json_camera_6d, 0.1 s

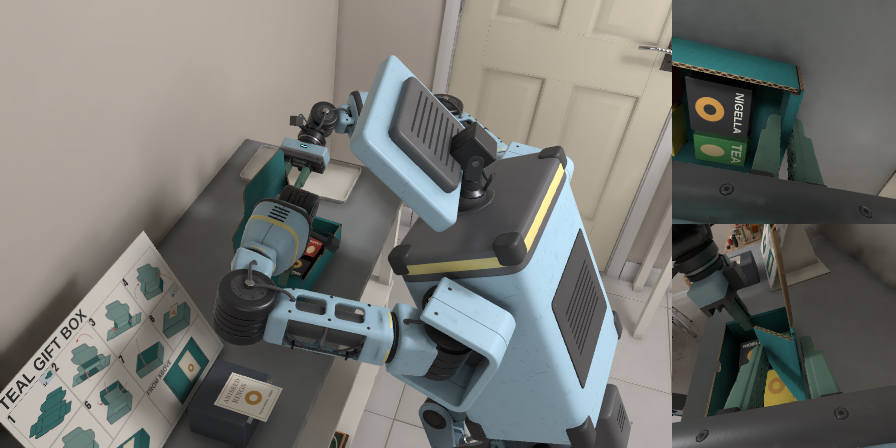R -113 -84 1613, -38 82 -43, -91 -27 31, 33. L -111 116 1517, -17 73 66, -39 56 -73, 9. Base. Camera 1975, 5 -77 -63
{"right": {"position": [-0.113, -0.084, 1.613], "rotation": [-0.136, -0.509, -0.850, -0.913, -0.268, 0.306], "gripper": 0.033}, "left": {"position": [-0.111, 0.116, 1.517], "rotation": [0.902, 0.386, -0.191, -0.395, 0.563, -0.726], "gripper": 0.009}, "base": [0.000, 0.000, 0.000]}

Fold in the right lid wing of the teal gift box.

{"right": {"position": [-0.115, -0.083, 1.613], "rotation": [-0.138, -0.508, -0.850, -0.913, -0.268, 0.309], "gripper": 0.024}, "left": {"position": [-0.111, 0.116, 1.517], "rotation": [0.899, 0.389, -0.199, -0.404, 0.565, -0.720], "gripper": 0.005}, "base": [0.000, 0.000, 0.000]}
